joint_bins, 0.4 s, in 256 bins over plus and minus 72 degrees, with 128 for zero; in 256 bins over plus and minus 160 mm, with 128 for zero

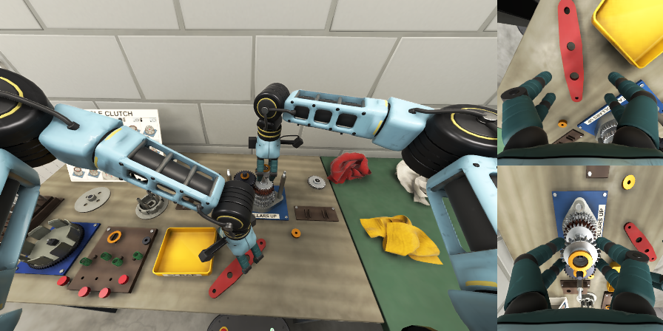R joints 104 25 -98 88 -78 88 66, 496 -70 181, 0 0 -100, -100 8 0, 41, tips 19 -28 131, 19 29 131, -19 31 131, -19 -30 131. L joints 118 14 -119 126 -78 58 138, 297 15 84, 1 0 -100, 81 59 0, 79, tips 19 47 131, 19 -48 131, -19 -47 131, -19 47 131. Torso joints 718. Base. Head -2 45. Camera 136 -4 561, 71 -3 -70, -4 -100 0

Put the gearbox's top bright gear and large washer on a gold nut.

135 154 127 164 132 128 139 60 128 128 128 128 128 128 128 128 128 128 127 128 128 132 139 102 142 148 75 180 128 128 128 128 128 128 128 128 128 128 128 128 128 128 128 128 128 128
